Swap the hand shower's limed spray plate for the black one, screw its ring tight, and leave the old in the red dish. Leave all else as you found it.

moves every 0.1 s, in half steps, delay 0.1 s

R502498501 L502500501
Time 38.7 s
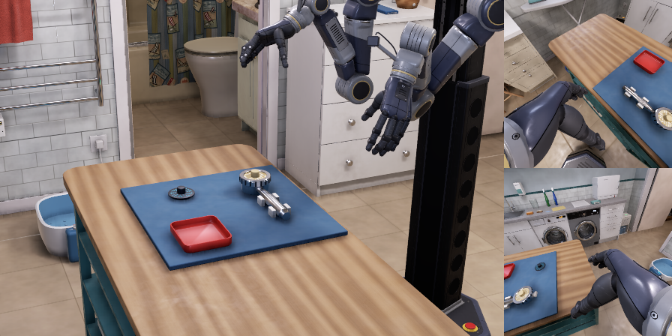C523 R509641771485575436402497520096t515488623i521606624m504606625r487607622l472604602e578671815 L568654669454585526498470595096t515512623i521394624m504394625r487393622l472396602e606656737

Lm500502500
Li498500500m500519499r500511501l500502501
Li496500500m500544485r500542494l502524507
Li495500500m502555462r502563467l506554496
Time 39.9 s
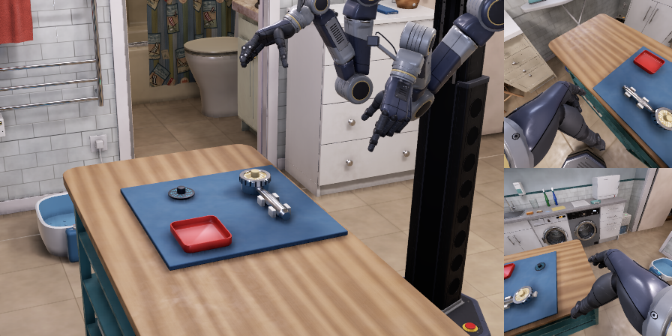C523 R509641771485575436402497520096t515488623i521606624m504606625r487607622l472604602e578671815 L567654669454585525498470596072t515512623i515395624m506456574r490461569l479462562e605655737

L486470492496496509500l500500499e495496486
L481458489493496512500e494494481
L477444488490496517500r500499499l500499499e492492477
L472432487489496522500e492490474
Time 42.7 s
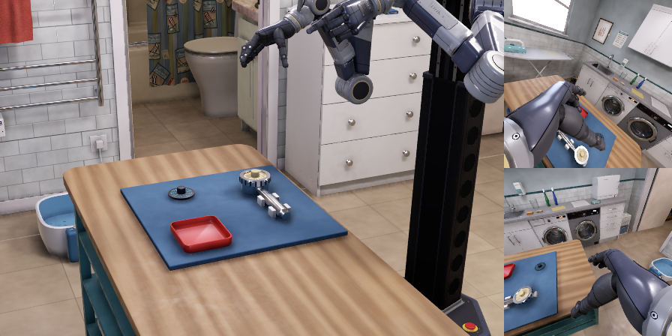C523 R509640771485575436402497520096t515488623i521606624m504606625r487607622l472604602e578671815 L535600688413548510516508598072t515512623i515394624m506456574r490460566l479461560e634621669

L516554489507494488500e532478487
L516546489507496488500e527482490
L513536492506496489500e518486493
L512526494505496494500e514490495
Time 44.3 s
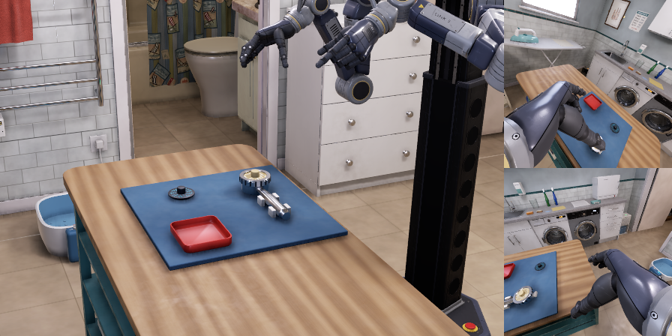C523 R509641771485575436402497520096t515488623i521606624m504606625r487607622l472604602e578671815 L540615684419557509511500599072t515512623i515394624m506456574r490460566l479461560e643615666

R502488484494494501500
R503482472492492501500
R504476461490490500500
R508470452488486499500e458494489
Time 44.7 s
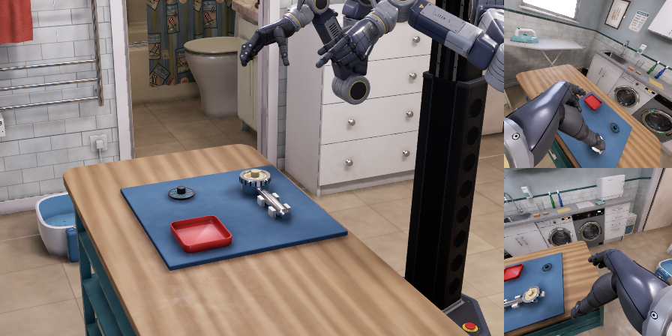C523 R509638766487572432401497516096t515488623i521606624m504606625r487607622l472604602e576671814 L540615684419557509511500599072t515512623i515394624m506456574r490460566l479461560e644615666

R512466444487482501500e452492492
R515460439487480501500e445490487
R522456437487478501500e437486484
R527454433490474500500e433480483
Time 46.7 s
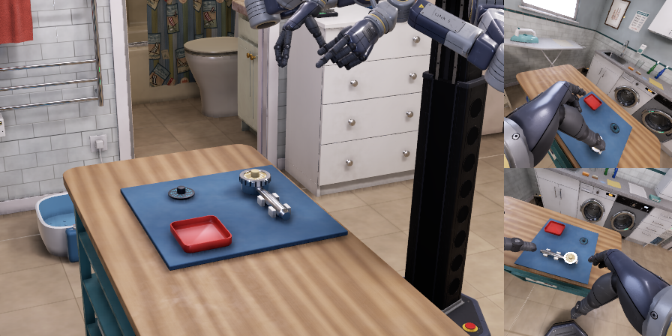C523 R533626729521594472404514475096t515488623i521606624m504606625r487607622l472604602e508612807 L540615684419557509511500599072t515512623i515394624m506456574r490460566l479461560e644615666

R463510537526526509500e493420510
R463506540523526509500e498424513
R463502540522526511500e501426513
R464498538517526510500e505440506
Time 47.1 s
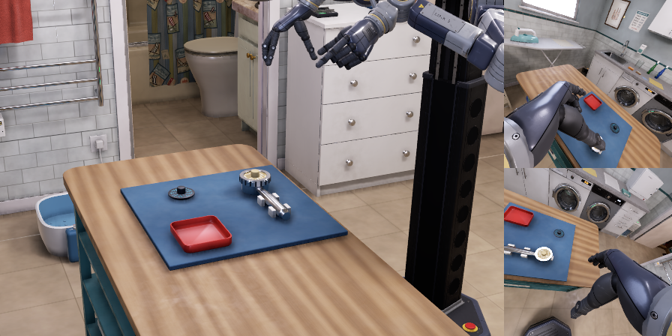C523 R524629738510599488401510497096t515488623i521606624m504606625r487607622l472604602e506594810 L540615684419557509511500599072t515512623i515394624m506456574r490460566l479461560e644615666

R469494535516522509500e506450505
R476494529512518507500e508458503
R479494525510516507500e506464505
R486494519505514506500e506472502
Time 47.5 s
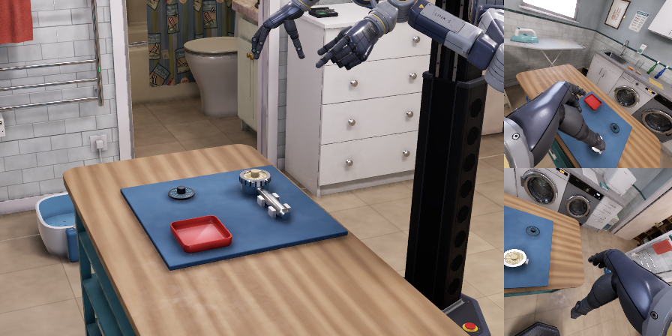C523 R517628745503600498401503514096t515488623i521606624m504606625r487607622l472604602e507582812 L540615684419557509511500599072t515512623i515394624m506456574r490460566l479461560e644615666

R491494513504508505500e504482501
R497498508502504501500e502492501
hold
hold
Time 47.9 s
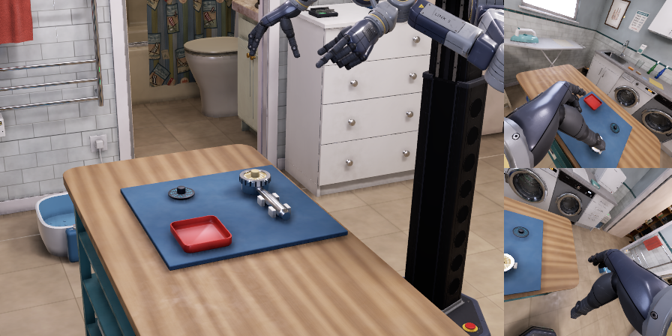C523 R515628748500600500402500520096t515488623i521606624m504606625r487607622l472604602e508578812 L540615684419557509511500599072t515512623i515394624m506456574r490460566l479461560e644615666

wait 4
R503498502
R505496504
hold
hold
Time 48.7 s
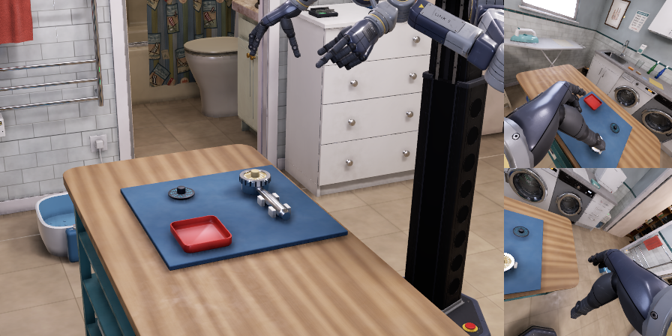C523 R515628748500600500402500520096t515488623i521606624m504606625r487607622l472604602e508578813 L540615684419557509511500599072t515512623i515394624m506456574r490460566l479461560e644615666

hold
B502502500
B508507498
B516515496
B525523493
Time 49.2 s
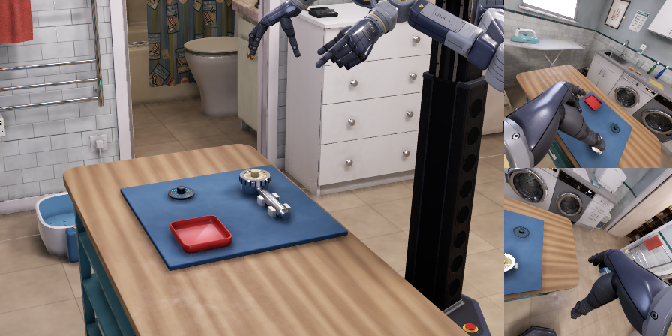C523 R515627747500600499402500520096t515488623i521606624m504606625r487607622l472604602e508577811 L540614684419557509512500599072t515512623i515394624m506456574r490460566l479461560e643615664

R501502488 B534530492
B540536491
B544540490
B546542488
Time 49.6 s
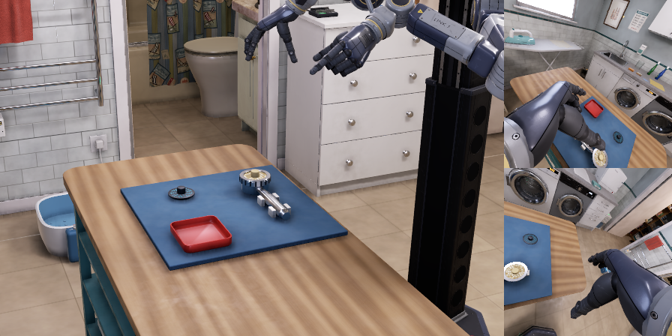C523 R512628731500600500403500522096t515488623i521606624m504606625r487607622l472604602e507578795 L535615667419557511514500599072t515512623i515394624m506456574r490460566l479461560e638615645

B547542488
B545540489
B542537490
B536533491
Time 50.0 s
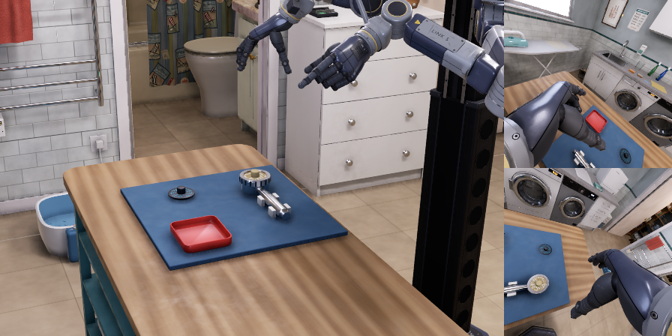C523 R507628707500600500403500526096t515488623i521606624m504606625r487607622l472604602e504578772 L528615642419557514518500598072t515512623i515394624m506456574r490460566l479461560e630615618

B530527492
B522520494
B513512497
hold
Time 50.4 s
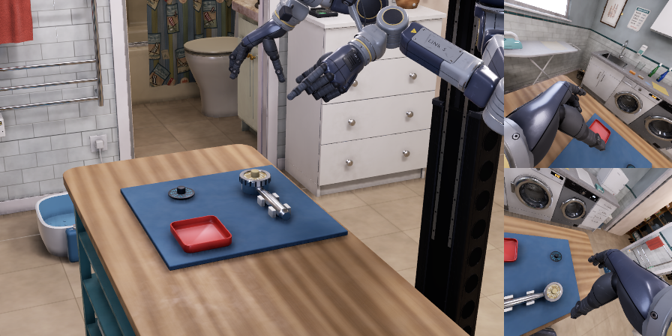C523 R503628691500600500404500528096t515488623i521606624m504606625r487607622l472604602e502577757 L522615626420557517520500598072t515512623i515394624m506456574r490460566l479461560e624615599

hold
hold
hold
hold
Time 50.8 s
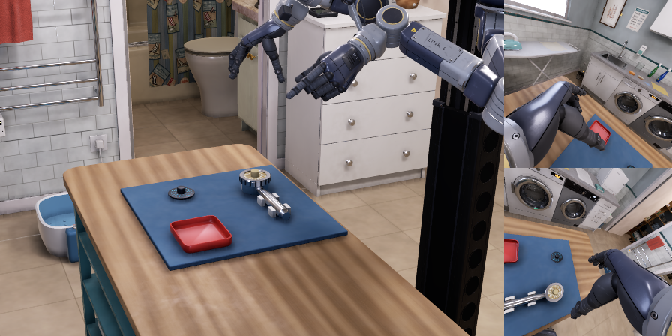C523 R503627692500600499404500528096t515488623i521606624m504606625r487607622l472604602e502577756 L522614627420557516520500598072t515512623i515394624m506456574r490460566l479461560e624615598

hold
hold
hold
hold
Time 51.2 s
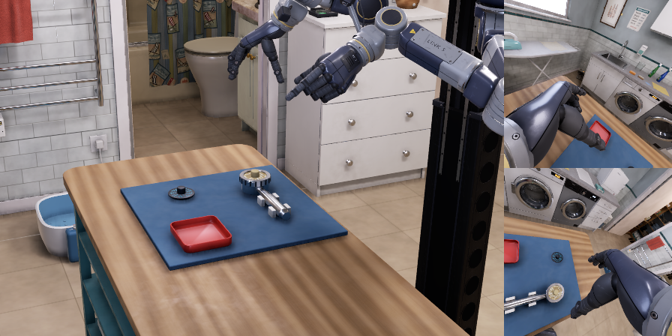C523 R502628690500600500404500528096t515488623i521606624m504606625r487607622l472604602e501578756 L522615625420557516520500598072t515512623i515394624m506456574r490460566l479461560e624615598

hold
R502500501 L502500501
R501506498e499508497 L500508500e500508500
R502516501e499518497 L502516501e500518500
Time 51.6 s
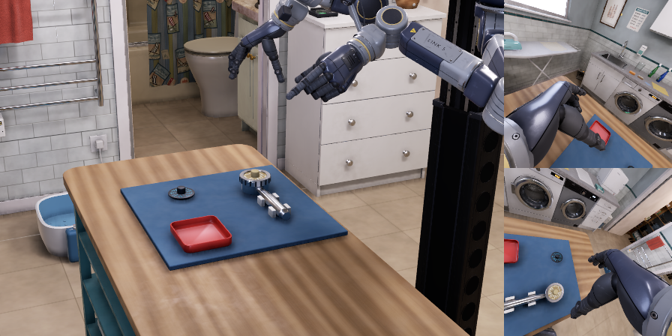C523 R503628691500600500404500528096t515488623i521606624m504606625r487607622l472604602e501578756 L522615626420557516520500598072t515512623i515394624m506456574r490460566l479461560e624615598

R502528501e500528500 L502526501e500528500
R503536502e500538500 L503536502e500538500
R503544502e498546499 L502544501e500546500
R502550501e498548499 L502550501e502550501
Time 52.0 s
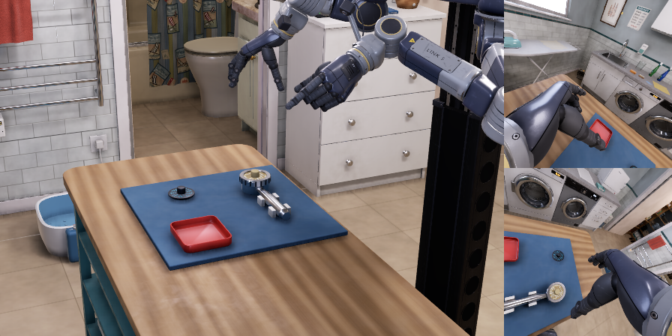C523 R503634691500600500404500528096t515488623i521606624m504606625r487607622l472604602e501583756 L522621626420557516520500598072t515512623i515394624m506456574r490460566l479461560e624621598

R502550501e498548499 L502550501e502548501
R502544501e500544500 L503544502e500544500
R502538501e500542500 L503538502e497542501
R501542503e500544500 L502542501e499544502
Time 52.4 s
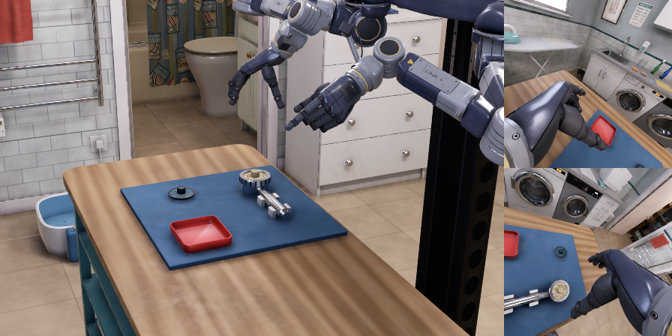C523 R503645691500600500404500528096t515488623i521606624m504606625r487607622l472604602e501594756 L522632626420557516520500598072t515512623i515394624m506456574r490460566l479461560e624631598

R502540501e500542500 L501540503e499542502
R502536501e501540498 L502536501e498538499
R502540501e501544498 L502540501e500542500
R503544502e500546500 L502544501e500546500
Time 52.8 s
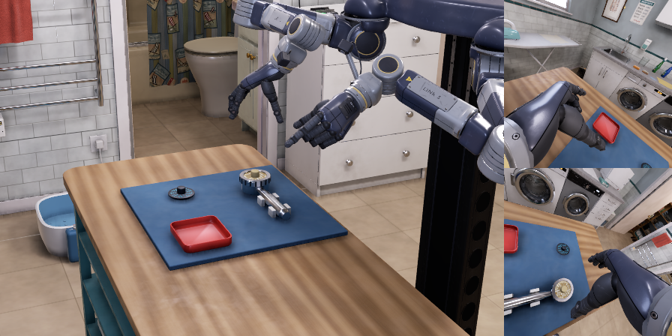C523 R502654691500600500404500528096t515488623i521606624m504606625r487607622l472604602e501603756 L522641626420557516520500598072t515512623i515394624m506456574r490460566l479461560e624640598

R503542502e500544500 L502542501e499546502
R502540501e500542500 L502540501e500542500
R502542501e498544499 L502542501e500542500
R502540501e498542499 L502540501e500542500
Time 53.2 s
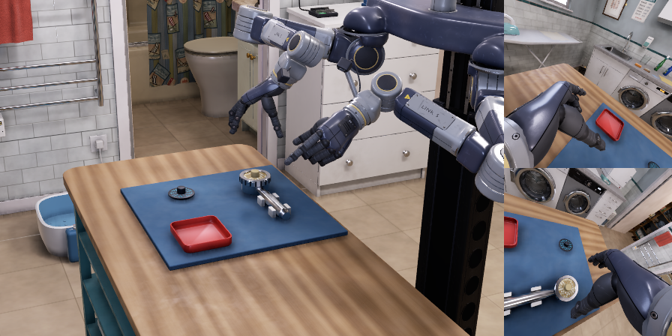C523 R503663691500600500404500528096t515488623i521606624m504606625r487607622l472604602e501612756 L522650626420557516520500598072t515512623i515394624m506456574r490460566l479461560e624650598

R502536501e500538500 L502536501e498538499
R502538501e500540500 L502536501e498540499
R502542501e500544500 L503542502e499544502
R502540501e500544500 L502542504e499544502
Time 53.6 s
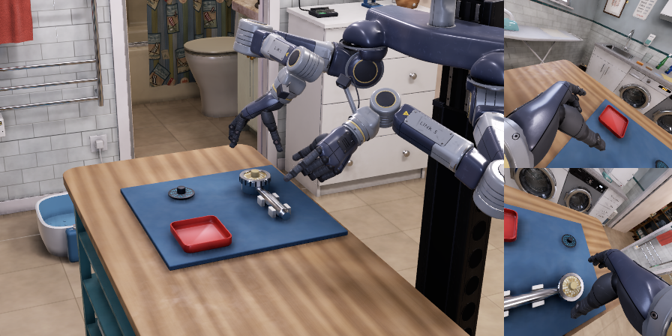C523 R503672691500600500404500528096t515488623i521606624m504606625r487607622l472604602e501621756 L522659626420557516520500598072t515512623i515394624m506456574r490460566l479461560e624659598

R502534501e500540500 L502534501e498536499
R502524501e502530501 L502522501e497528498
R501512503e501520498 L502512501
Re500506500
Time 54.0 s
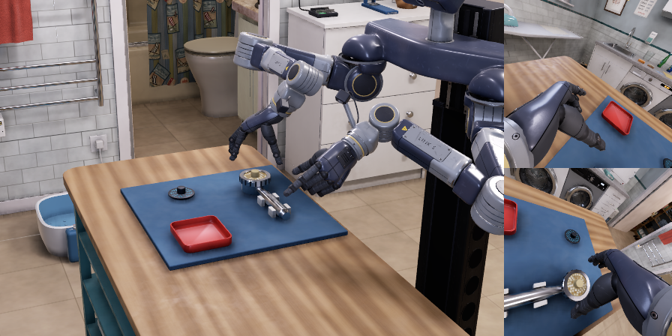C523 R503680691500600500404500528096t515488623i521606624m504606625r487607622l472604602e501630756 L522667626420557516520500598072t515512623i515394624m506456574r490460566l479461560e624667598

hold
hold
hold
R503516502t500503501i500497501m500497500r500497500l500498501e501494503
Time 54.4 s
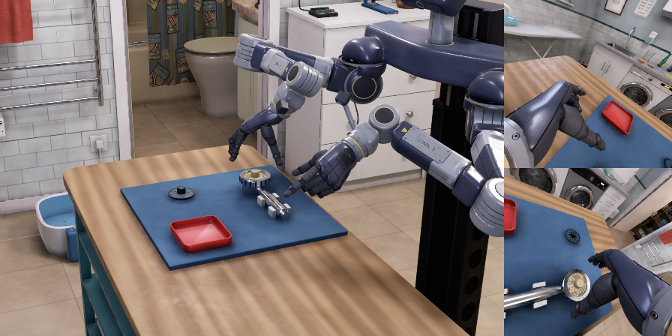C523 R502680691500600500404500528096t515488623i521606624m504606625r487607622l472604602e502630756 L522667626420557516520500598072t515512623i515394624m506456574r490460566l479461560e624668598

R504532505t500511501i500489501m500488500r500488500l500491504e501498503
R503540507t500512501i500489501m500488500r500488500e501498503
R501540505t500512500i500488500m500488500r500489500e499502502
R501530503t500511500i500489500m500488500r500488500l501493503e499502497
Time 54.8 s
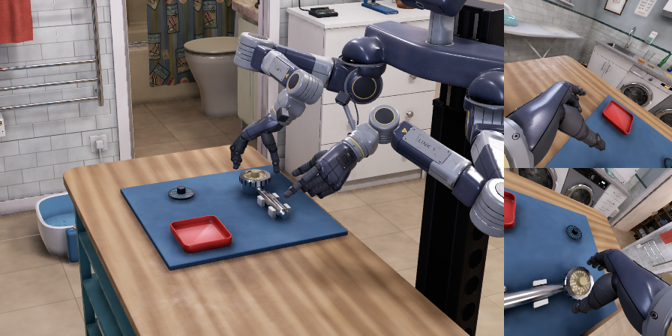C523 R503686692500600500404500528084t515498625i521595626m504596625r488596622l472597606e502630757 L522667626420557516520500598072t515512623i515394624m506456574r490460566l479461560e624668598

R502520501t500504500i500498500m500498500r500494500e499498497
R504512500t500507501i500497501m500499500r500497500l500494502e499498497
R504508500t501511500i500494500m500498500r500498500l500496501
Ri500491500m500496500r500497500l500496501
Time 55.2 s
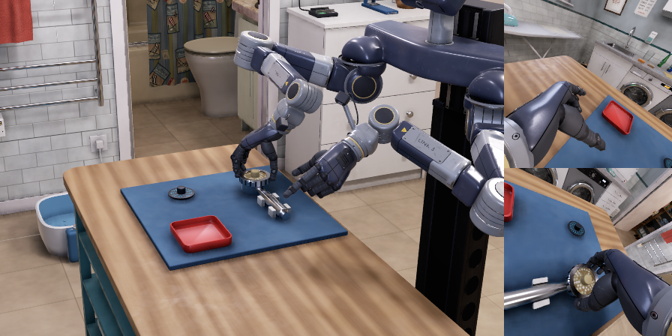C523 R503691692500600500404500528072t515504624i521592626m504591625r488587622l473590609e502629756 L522667626420557516520500598072t515512623i515394624m506456574r490460566l479461560e624668598

R502502501500498500500t501510500m500495500
R502502501500492500500t501511500i499490501
R502500501500486500500t501513500m500495500 L502498501
R502500501500476500500t500514500i500489501e499512525
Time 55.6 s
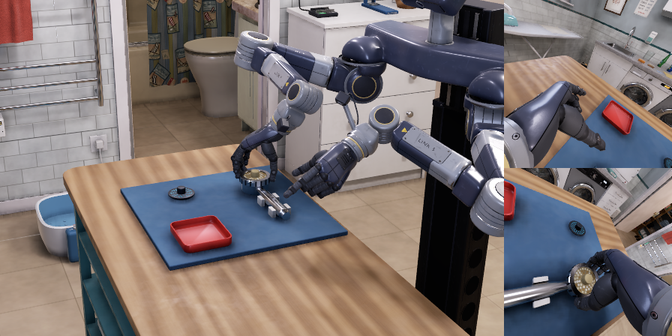C523 R503691692500600500403500526070t515506624i521591625m504590625r488584622l473586610e502629757 L522667626420557516520500598072t515512623i515394624m506456574r490460566l479461560e624668598

R502502501500462500500t500516500i500489500m501495500
R502502501501434498500e502534574
R501502503499408497500t501518499i500488500m501494499
R501502503498398499500
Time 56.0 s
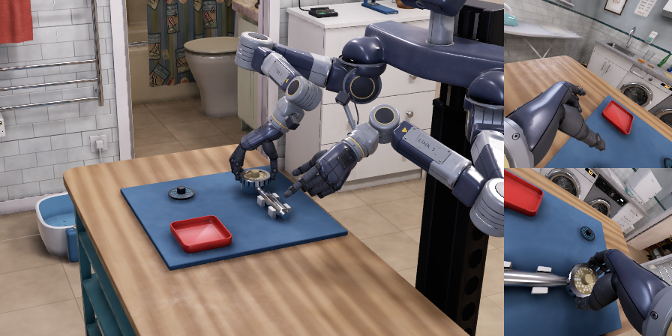C523 R502691692500600500400500495070t515506625i521591625m504590625r488584622l473586610e502633766 L522667626420557516520500598072t515512623i515394624m506456574r490460566l479461560e624668598

R501500503499398502500t501520498i500486500m500493499e538532610
R502500501499404502500e540524592
R502500501500412500500t501522498i499484500m501492500
R502500501498416499500
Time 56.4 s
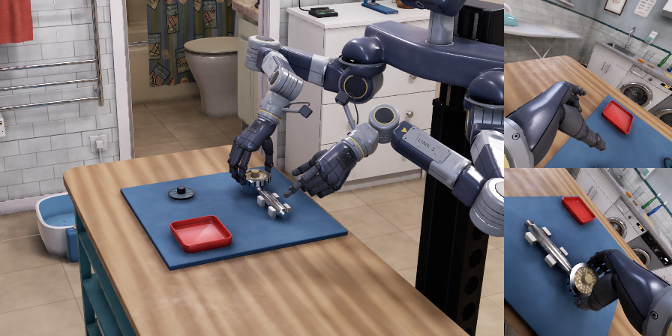C523 R502691692500600501430501429069t515507624i521591625m503590625r488584622l473586610e509640789 L522667626420557516520500598072t515512623i515394624m506456574r490460566l479461560e624668598

R502500501498418499500t502524498i499483500m501491500
R502500501500418500500t502525498i500482500
R502500501500412500500t502526497m501490499
R502500501500404500500t502527497i500481500
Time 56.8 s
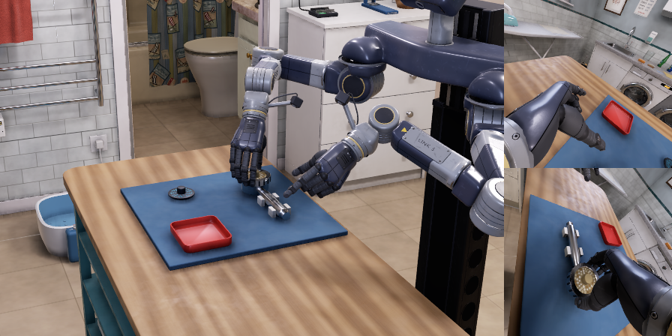C523 R502691692500600501484501401069t515507624i521591625m504590625r488584622l473586610e512649795 L522667626420557516520500598072t515512623i515394624m506456574r490460566l479461560e624668598

R502500501500398500500t502529497
R502500501500394500500t502530496i499480499m500489499
R503500499500394500500e462500409
R503500499502394501500
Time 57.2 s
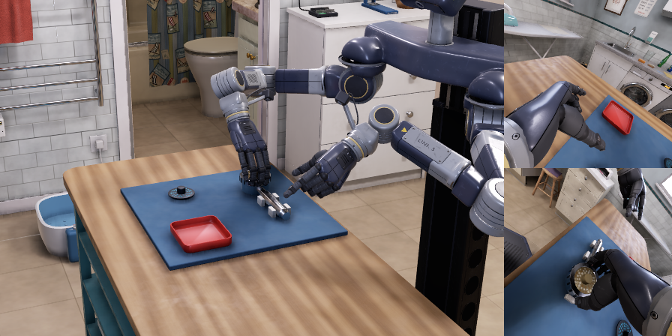C523 R501691692500600500556500417069t514507625i521591625m504590625r488584622l473586610e506659783 L522667626420557516520500598072t515512623i515394624m506456574r490460566l479461560e624668598

R503500499502394501500e471478398
R503500499502392501500e478442402
R503500499502392501500e490410409
R502500501502394501500e500404408
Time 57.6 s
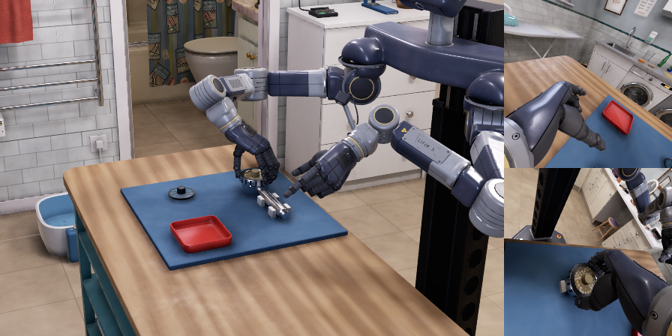C523 R502691691500600500598500483069t514507624i521591625m503590625r488584622l473586610e500652762 L522667626420557516520500598072t515512623i515394624m506456574r490460566l479461560e623668598

R502500501500410500500e508420423
R502500501500430500500t503529497m501491499e511444444
R501500503500456500500i499481500e510466464
hold
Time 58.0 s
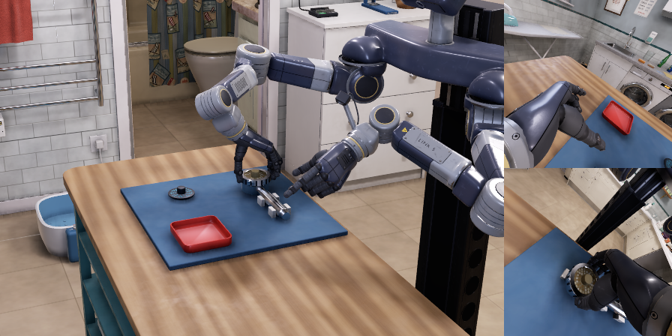C523 R502691691500600500588500548069t515507625i521591625m503589625r488584622l473586610e501635747 L522667626420557516520500598072t515512623i515394624m506456574r490460566l479461560e624668598

Rt502529496
Rt502530496i500480499m501490499
hold
Rt501514500i500491501m501495500
Rt500499500i499500500m500501500
R501500503500504500500t500498500i499502500m500502500r500502500l500501500
